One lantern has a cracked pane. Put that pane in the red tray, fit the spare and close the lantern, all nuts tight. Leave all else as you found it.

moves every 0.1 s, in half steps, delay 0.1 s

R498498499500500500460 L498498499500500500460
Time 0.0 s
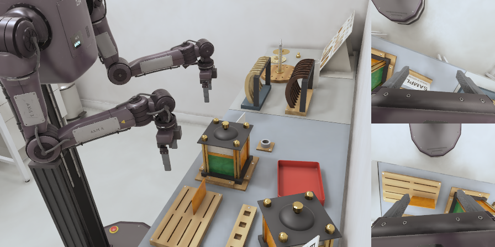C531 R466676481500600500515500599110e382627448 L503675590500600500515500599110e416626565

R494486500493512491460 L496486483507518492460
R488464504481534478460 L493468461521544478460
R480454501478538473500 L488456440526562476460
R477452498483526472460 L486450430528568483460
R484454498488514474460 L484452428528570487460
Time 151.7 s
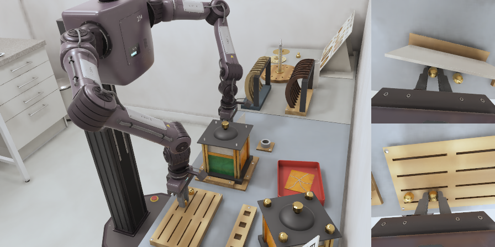C531 R473713465500600500458500409021e430593430 L524719578500600500459500409021e519596631

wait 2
R497476501500498500500 L499472502
R497448501500494500500 L499442502500494500500
R497424501500470500500 L500416500500466500500
R497408501500442500500e485444490 L497398501500440500500e489462534
R499400502500426500500 L497390501500426500500e487460534
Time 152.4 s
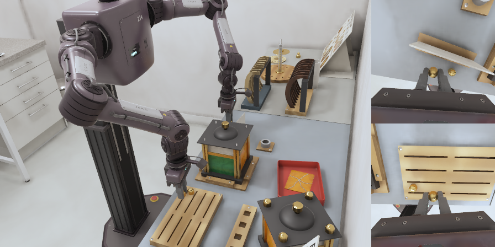C531 R472700465500600500474500403021e427587428 L524705578500600500476500403021e518591636

R497400501499418502500e473462492 L497390501500420500500e486464531
R497400501499416502500 L500390500500420500500e488464527
R501404503500416500500 L500392496501418503500
R508416514500416500500 L501400481501412503500
R514430526499416502500e525456507 L506414462502408501500e521450467
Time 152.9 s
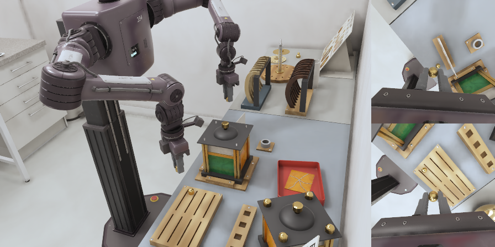C531 R473673466501600500550500414021e419575426 L524674577500600499551499414021e513580646

R523450541499414502500e550456515 L512442434502408501500e539442431
R531470554500414500500e565468520 L516468412500410500500e541452407
R537486567500416500500 L516488399500414500500e539462391
R540494575500416500500 L519494394500418500500e533482390
R543498580500416500500 L517498393498418499500e524500391
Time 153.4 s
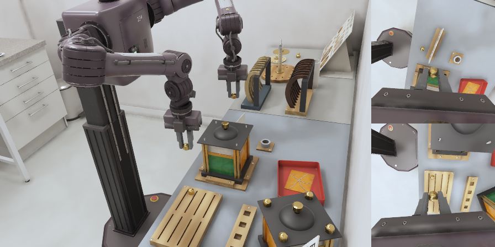C531 R481663480499600500598500479021e433565430 L529663555500600501598500482021e522568626

R544500583501416498500 L514500394498418499500e514496390
R542500582501418498500 L515500397498420499500e506500393
R538500576500422500500 L516498399498422499500e499504401
R531500561500438500500 L511498419498438499500e492500414
R521498542502456501500 L508498443498456499500e491502439
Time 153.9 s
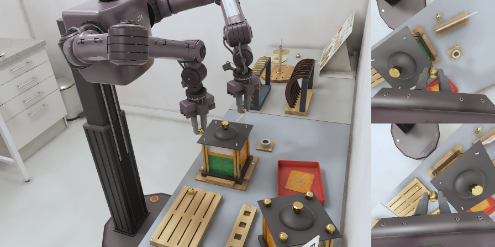C531 R493664502500600499584501554021e456562445 L534664526500600500584500555021e526567597

R509496521501476498500 L502498471498476499500
R500498506501494498500
hold
hold
hold
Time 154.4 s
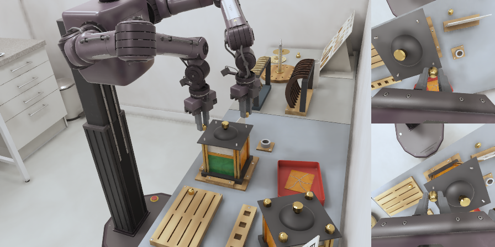C531 R495664505500600500575500566021e460561450 L535664521500600500575500567021e525567589

hold
L499498502
L499498502
hold
hold
R499518504 L497518503
